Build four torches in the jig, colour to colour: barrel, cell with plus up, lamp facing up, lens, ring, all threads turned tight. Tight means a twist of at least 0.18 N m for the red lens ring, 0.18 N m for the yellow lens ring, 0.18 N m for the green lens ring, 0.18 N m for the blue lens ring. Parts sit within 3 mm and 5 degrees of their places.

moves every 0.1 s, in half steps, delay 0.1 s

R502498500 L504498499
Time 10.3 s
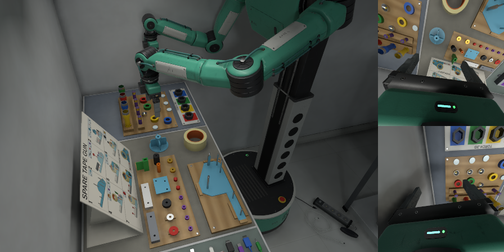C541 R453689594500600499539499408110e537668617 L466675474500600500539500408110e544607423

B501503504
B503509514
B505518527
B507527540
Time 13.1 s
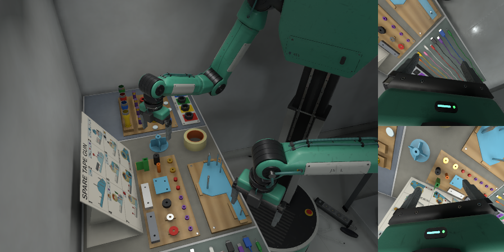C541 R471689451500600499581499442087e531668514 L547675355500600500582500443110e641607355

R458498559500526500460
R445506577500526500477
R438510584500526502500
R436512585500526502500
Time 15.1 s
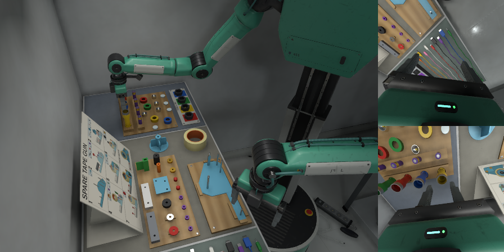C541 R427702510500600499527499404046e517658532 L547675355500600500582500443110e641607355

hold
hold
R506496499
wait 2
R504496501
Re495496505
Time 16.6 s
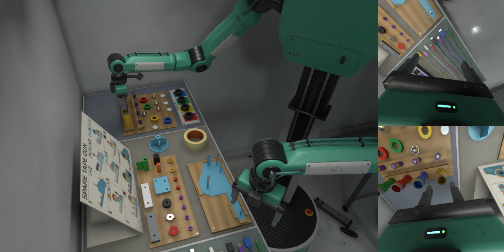C541 R427702510500600499527499404046e515655541 L547675355500600500582500443110e641607354

R506520499
R508542499
R506552499
R504552499
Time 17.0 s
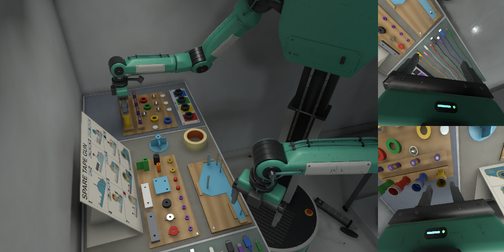C541 R428708510500600499527499404046e516656539 L547675355500600500582500443110e641607354

R504540499
R502522500
R502506502
hold
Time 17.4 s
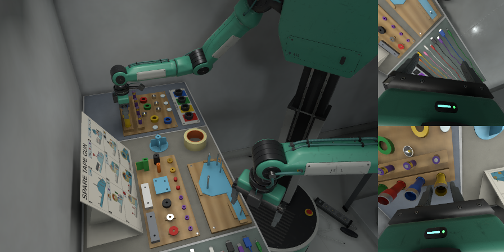C541 R428716509500600499527499404046e517657538 L547675355500600500582500443110e641607354

hold
R502496500500500500484
R502498500
hold
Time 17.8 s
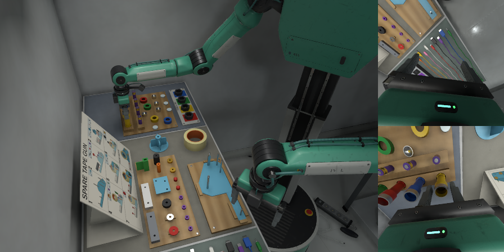C541 R428716509500600499527499404034e517657538 L547675355500600500582500443110e641607354

R504498501500500500493
R504494501
R504472501
R506442501
R517418505
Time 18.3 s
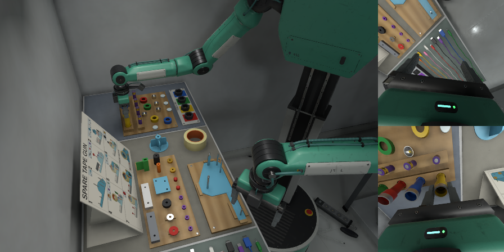C541 R428712510500600499527499404034e517656540 L547675355500600500582500443110e641607354

R531410516
R555426528502498500500
R575448539
R588476547
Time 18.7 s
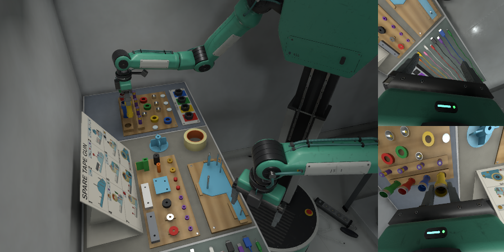C541 R436696514499600500527500404034e524658549 L547675355500600500582500443110e641607354

R593496551
R595512550
R593518551
R593522551
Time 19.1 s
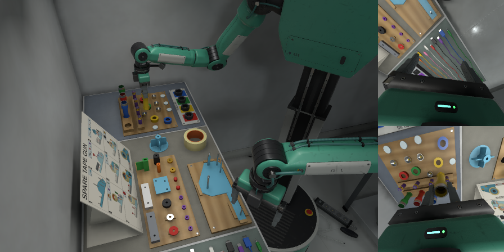C541 R456695525499600500527500404034e543662559 L547675355500600500582500443110e641607355

R593524551
R591522551
R591522551
R590524549500500498500
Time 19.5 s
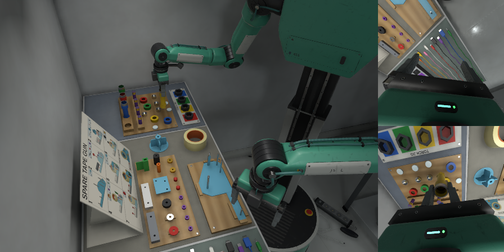C541 R476700536499600500527500404034e565662566 L547675355500600500582500443110e641607355

R586524548
R575522541
R562520535
R544518526
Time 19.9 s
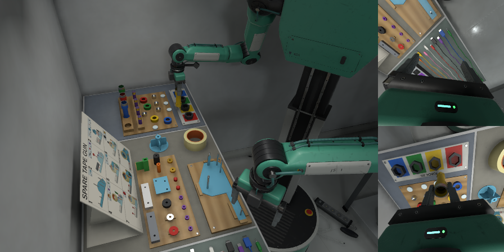C541 R495706547500600500527500404034e584659570 L548675355500600500582500443110e640607355

R529514516
R515508508
R509504503
R504500501
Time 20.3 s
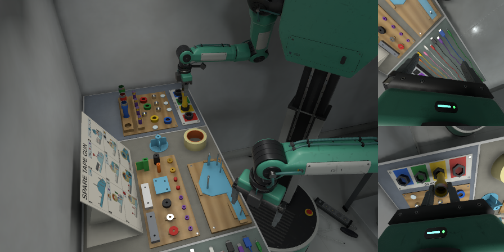C541 R499709549500600500527500404034e588658571 L547675355500600500582500443110e640607355

hold
hold
R502498502
R503498506
R502498510
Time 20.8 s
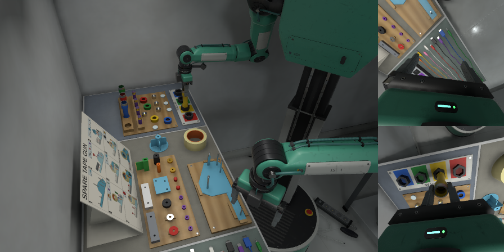C541 R499709549500600500527500404034e588658571 L547675355500600500582500443110e640607355

R501498508
R503500504
R502502502
R502506502
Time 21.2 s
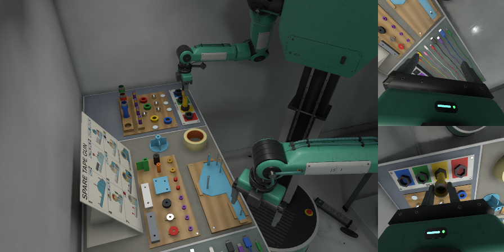C541 R499709550500600500527500404034e589658571 L547675355500600500582500443110e640607355

R502508500
R504510499
R504510501
R502508502
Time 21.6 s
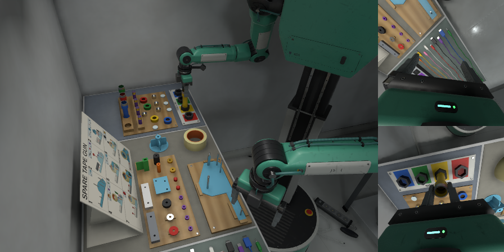C541 R499712550500600500527500404034e589658571 L547675355500600500582500443110e640607355

R502508500
R502508500
R502508500500500500510
R502504502500500500508
